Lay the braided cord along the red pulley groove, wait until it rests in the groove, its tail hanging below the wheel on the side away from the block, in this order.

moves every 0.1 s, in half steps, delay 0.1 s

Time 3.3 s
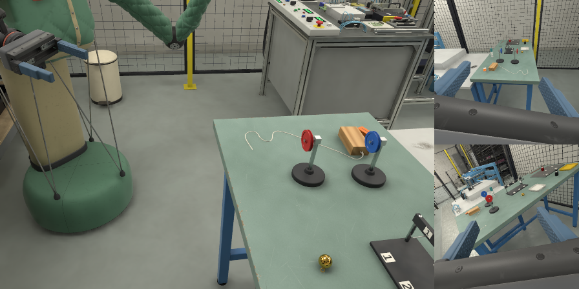C535 R429572423592513462460513409093e259587411 L525551587530507405408529473110e453644697

hold
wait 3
Re505490495
Re502474491
Re500466490
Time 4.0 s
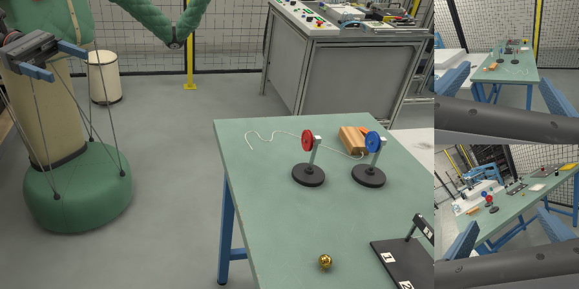C535 R429572423592513462460513409093e259586410 L525551587530507405408529473110e453644697

R498498502e504468491
Re504472491
Re507474493
Re505476493
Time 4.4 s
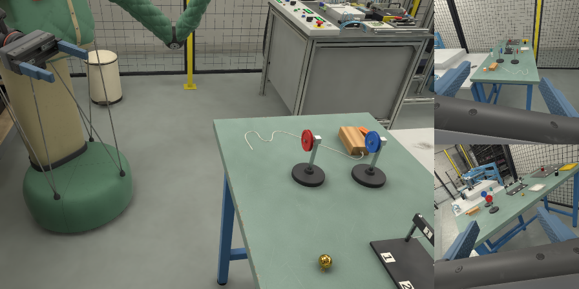C535 R429572423591512462460512409093e259578408 L525551587530507405408529473110e453644697

Re503476493
Re507478495
Re507480495
Re507480495
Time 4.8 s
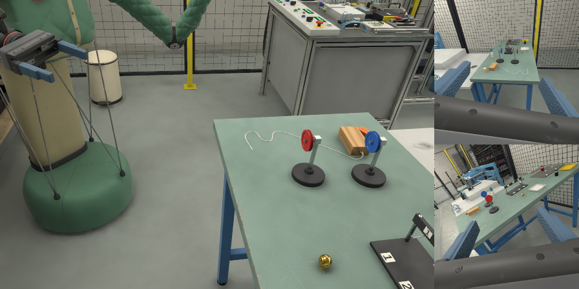C535 R429572423591513462460513409093e258572407 L525551587530507405408529473110e453644697

hold
Re505484495
Re507480495
hold
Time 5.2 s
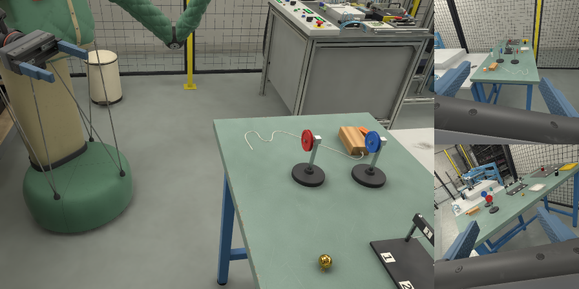C535 R429573423592513462460513409093e258568407 L525551587530507405408529473110e453644697

Re509486496
Re505482495
Re505480495
hold
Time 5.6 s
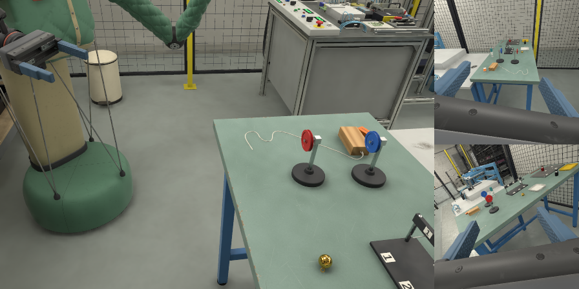C535 R429572423592512462460513409093e259563406 L525551587530507405408529473110e453644697

Re509486496
hold
Re509484496
hold
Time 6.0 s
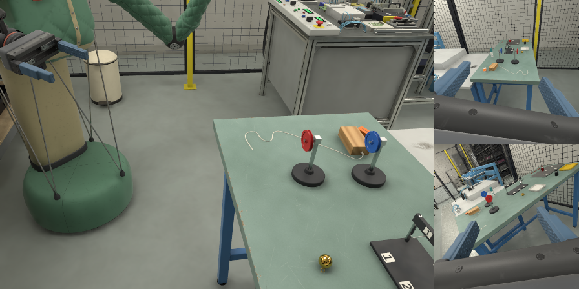C535 R429572423592512462460513409093e259560406 L525551587530507405408529473110e453644697

Re509484496
hold
Re505484495
hold
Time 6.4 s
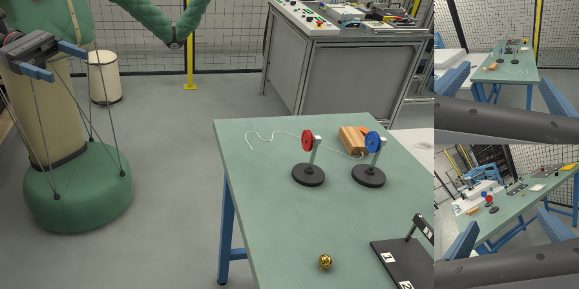C535 R429572423592512462460512409093e259557405 L525551587530507405408529473110e453644697

Re507482495
hold
hold
hold
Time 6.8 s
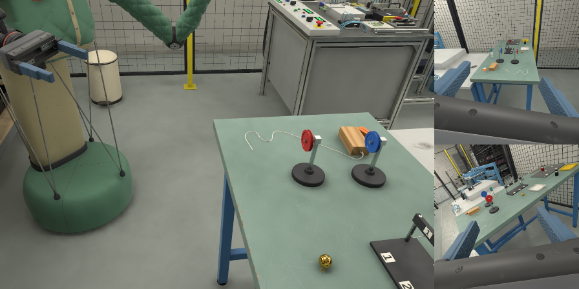C535 R429572423592512462460512409093e259554405 L525551587530507405408529473110e453644697

hold
E502500
E518500
E545499
E579499
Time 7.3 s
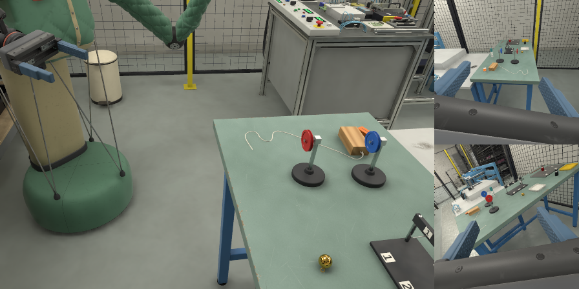C535 R429572423592513462460513409093e259554405 L525551587530507405408529473110e453644697

E611498
E634498
E646498
E645498
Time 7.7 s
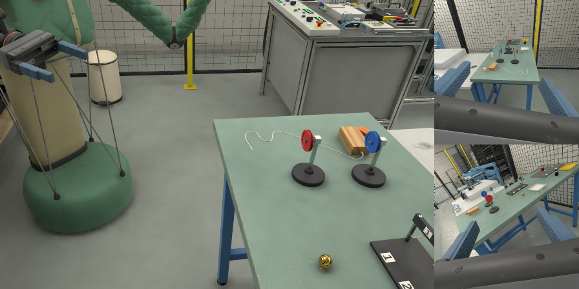C535 R429572423592513462460513409093e259554405 L525551587530507405408529473110e453644697

E631498
E608498
E575499
hold
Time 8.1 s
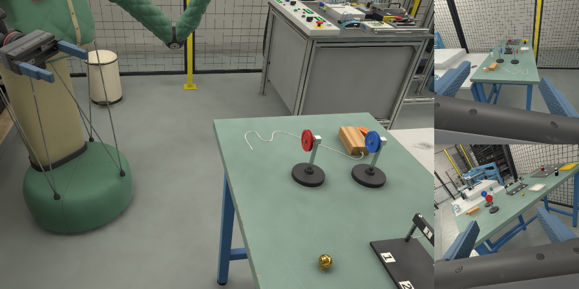C535 R429572423592513462460513409093e259554405 L525551587530507405408529473110e453644697

hold
hold
hold
hold
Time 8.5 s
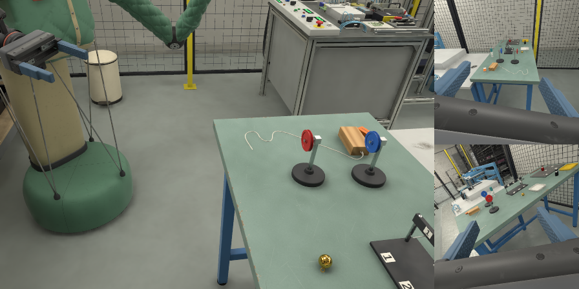C535 R429572423592513462460513409093e259554405 L525551587530507405408529473110e453644697

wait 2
R521506505502502503460
R546518508503504508460
R574530513505506514460e608502461
R588538515506508515468e633500462
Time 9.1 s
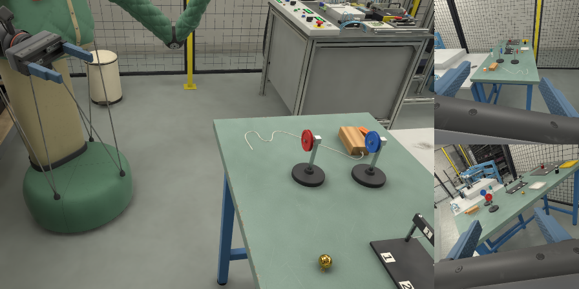C535 R432574423591514461459513410085e266554402 L524551587530507405408529473110e453644697

R599540519507508517500 L500498503
R596540519506508518500
R599540519506508518500
R597540518509510518500
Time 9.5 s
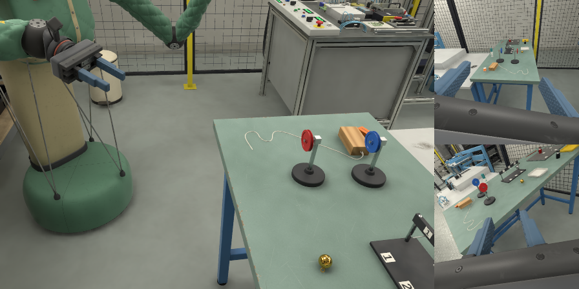C535 R454583426586528457453512413042e293555395 L525551587530507405408529473110e453644697

R597542518509510518500e644498496 L496496501
R596540516507508517500e634496503
R597540518507508517500
R596540519507508517500
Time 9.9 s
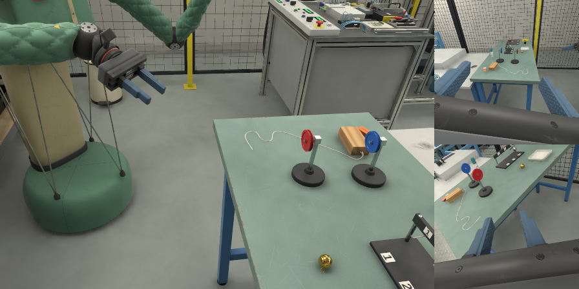C535 R475593430578541454446510417042e322554394 L525551587530507405408529473110e453645697

R596542519509508518500
R593540516507508520500
R596540516507510520500
R592542517510510520500
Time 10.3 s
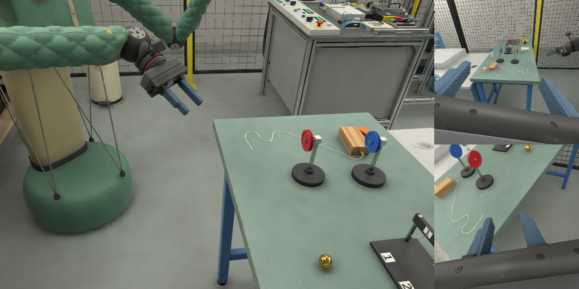C535 R496602433569554452440507420042e349555399 L525551587530507405408529473110e453644697

R585542517510510520500
R578540515507510517500
R572540514504506512500e594514547
R564540510502502506500e579518544
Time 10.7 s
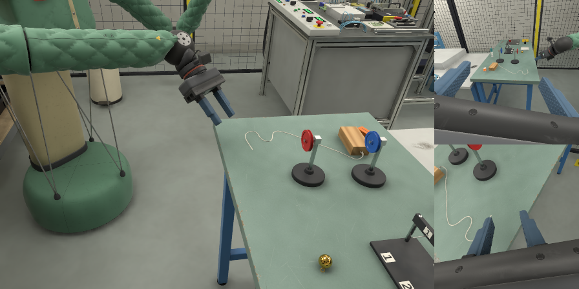C535 R516612437557566451433502425042e372557408 L525551587530507405408529473110e453644697

R559544509502502503500
R552550509502502503500
R540546508502502503500
R529538506502502503500 L497496500
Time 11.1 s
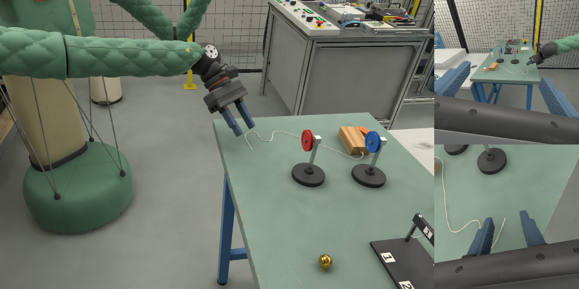C535 R529622439553570451432501427042e386561416 L525551587530507405408529473110e454644697

R514518502
hold
hold
hold
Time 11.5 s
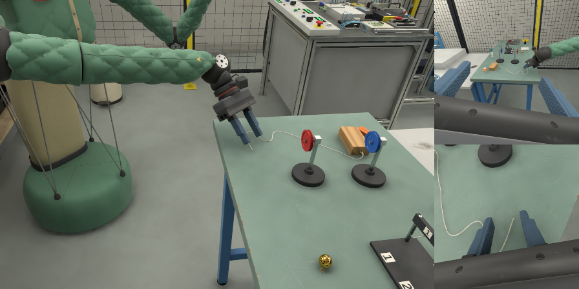C535 R534628440551571452431500427042e390564419 L525551587530507405408529473110e454644697

hold
hold
hold
R496494498
hold
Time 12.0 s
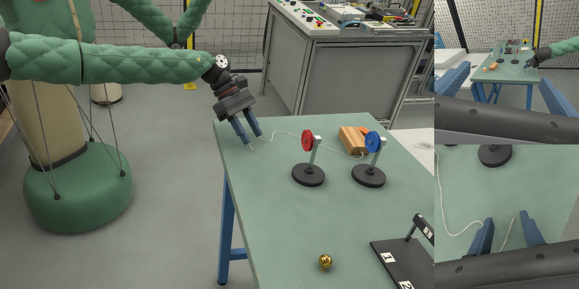C535 R533628440551571452431500427042e390564419 L525551587530507405408529473110e454644697

hold
hold
R498498501
R498502501
R496506501
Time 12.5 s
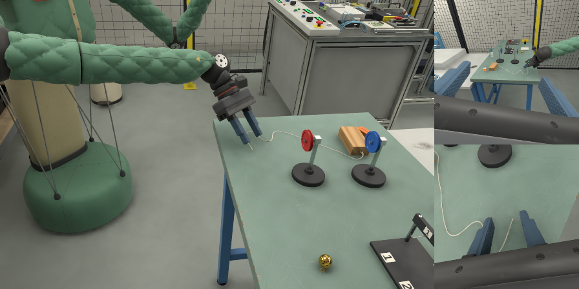C535 R533627440551571452431500427042e390564419 L525551587530507405408529473110e454644697

R496508501
R497508500
R498508501
R498508501
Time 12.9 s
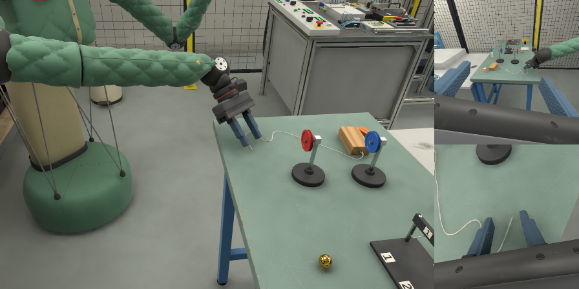C535 R533630440551571452431500427042e390565419 L525551587530507405408529473110e454644697

R498508501
R497506500
R497506500
R497506500
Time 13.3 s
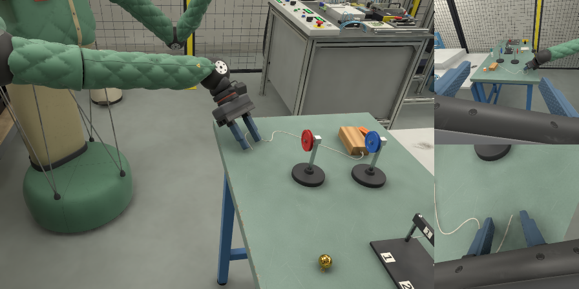C535 R533632440551571452431500427042e390566419 L525551587530507405408529473110e454644697

R497508500
R497496500
hold
hold
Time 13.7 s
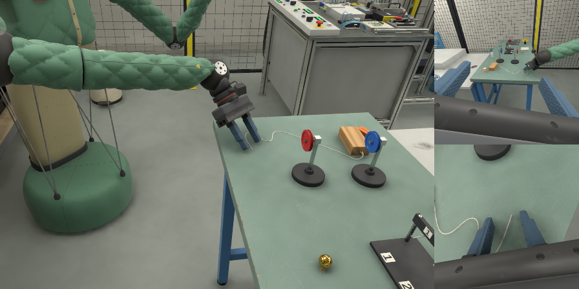C535 R533632440551571451431500427042e390567419 L525551587530507405408529473110e454644697

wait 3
R497498500
R497498500500500500460
R497498500500500500460
R497498500500500500460
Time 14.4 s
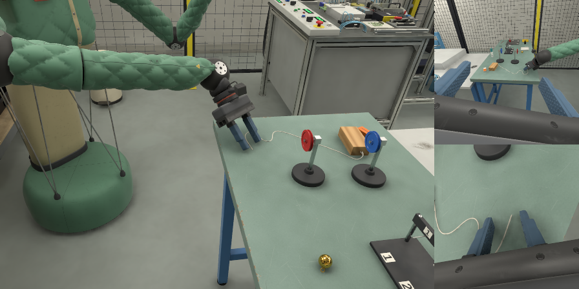C535 R533632440551571452431500427042e390567419 L525551587530507405408529473110e454644697

R498498501500500500474
hold
hold
hold
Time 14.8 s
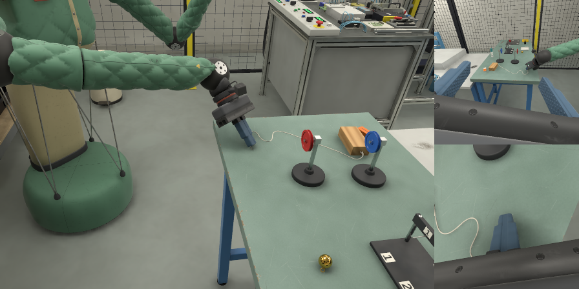C535 R533632440551571451431500428000e390566419 L525551587530507405408529473110e454644697

hold
R505476496499492498500
R511450492498486497500
R518420487498480494500
R524408485498474494500
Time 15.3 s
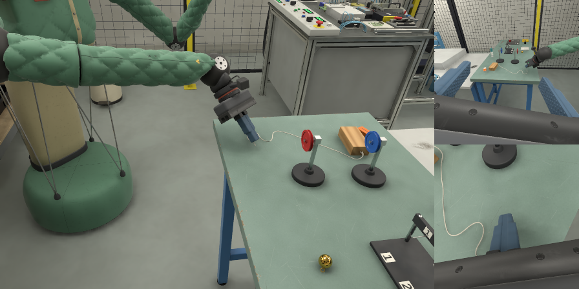C535 R535628439554570453435500424000e389564418 L525551587530507405408529473110e454644697

R533400478497470492500
R541404472497470492500
R554414465497470492500
R563420461497470492500
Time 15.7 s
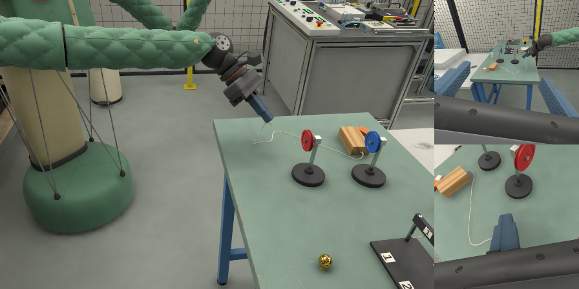C535 R543607434567566465453501411000e386556416 L525551587530507405408529473110e454644697

R565432457498472494500e531476519
R561440458498476494500e537482523
R548452467498482494500e536492526 Le500498497
R533466478498486494500
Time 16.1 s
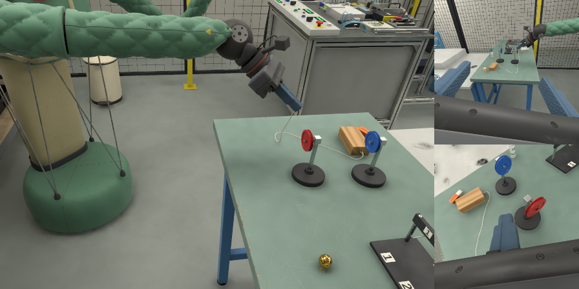C535 R557594425575563478471501404000e390549418 L525551587530507405408529473110e453644697

R516482488
hold
R497496502500500500500
hold
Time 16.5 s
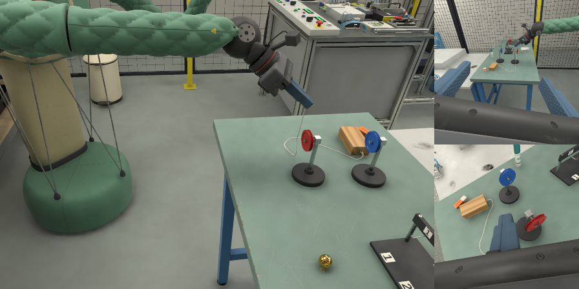C535 R561591423577561481475500403000e392549420 L525551587530507405408529473110e453644697

hold
R497498500
hold
hold
hold
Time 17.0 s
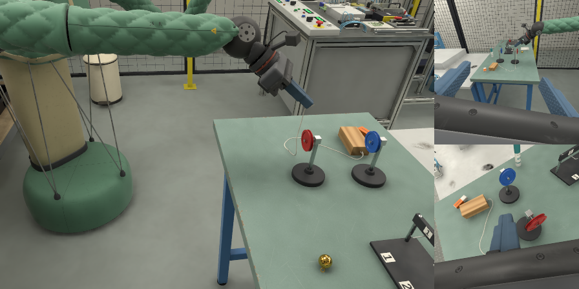C535 R561591423577561481475500403000e392548420 L525551587530507405408529473110e453644697

hold
hold
hold
hold
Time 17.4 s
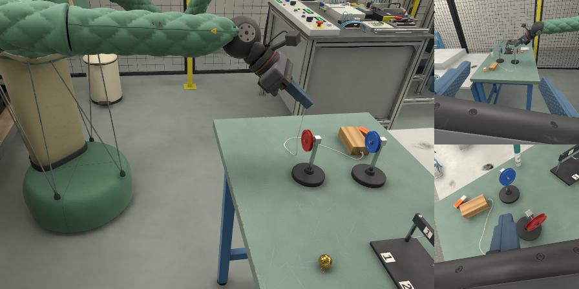C535 R561591423577561481475500403000e392548420 L525551587530507405408529473110e453644697

hold
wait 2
R495512489
R492526476
R494528468
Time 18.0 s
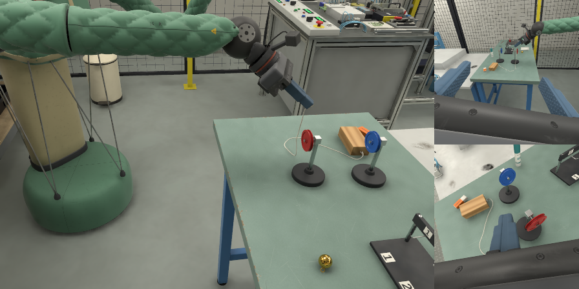C535 R560592423577561481475500403000e392549419 L525551587530507405408529473110e453644697

R495520466
R498510467
R500502463
R503494460
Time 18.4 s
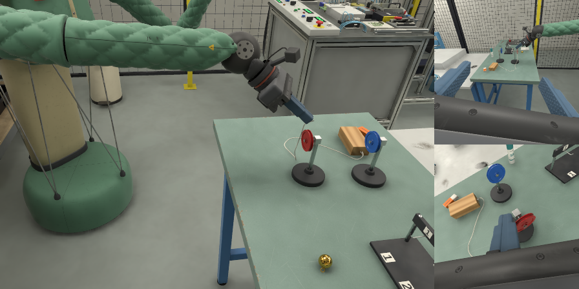C535 R560597417577561481475500403000e391552419 L525551587530507405408529473110e453644697

R504496452
R505496446
R505500442
R504512445
